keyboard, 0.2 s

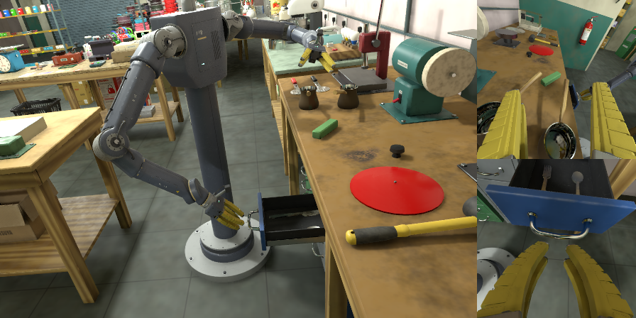R -96 847 1063, 71 70 -1, -1 0 -100, 29. L 307 354 1467, -12 30 -95, -95 -32 2, 110. Camera 885, -6 46 88, 99 12 0

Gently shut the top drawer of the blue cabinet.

R> d11 x1
